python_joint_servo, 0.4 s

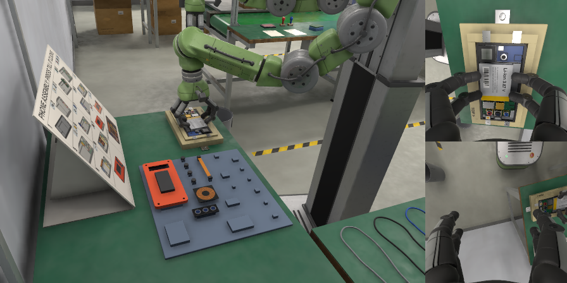R joints 6 -23 95 46 106 163 10, 472 -241 213, 0 0 -100, 0 100 0, 126, tips 18 -74 147, 18 74 147, -18 74 147, -18 -74 147. L joints -20 9 23 72 128 139 -19, 484 44 23, -8 2 -100, 97 24 -7, 46, tips 18 31 131, 18 -32 132, -18 -32 132, -18 30 131. Torso joints 747. Camera 558 938 537, -12 -83 -54, -99 12 5
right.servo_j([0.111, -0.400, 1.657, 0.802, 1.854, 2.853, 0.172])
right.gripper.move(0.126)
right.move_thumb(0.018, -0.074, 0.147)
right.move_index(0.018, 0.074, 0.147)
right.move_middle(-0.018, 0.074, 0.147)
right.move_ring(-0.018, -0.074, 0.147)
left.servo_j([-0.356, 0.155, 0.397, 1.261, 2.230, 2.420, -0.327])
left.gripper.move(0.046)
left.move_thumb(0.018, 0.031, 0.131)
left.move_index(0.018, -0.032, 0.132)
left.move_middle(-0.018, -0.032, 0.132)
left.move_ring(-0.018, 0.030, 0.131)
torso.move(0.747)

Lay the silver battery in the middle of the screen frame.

right.servo_j([0.111, -0.399, 1.656, 0.802, 1.854, 2.852, 0.173])
left.servo_j([-0.368, 0.096, 0.384, 1.358, 2.278, 2.326, -0.255])
left.gripper.move(0.031)
left.move_thumb(0.018, 0.026, 0.129)
left.move_index(0.018, -0.024, 0.129)
left.move_middle(-0.018, -0.023, 0.129)
left.move_ring(-0.018, 0.022, 0.127)
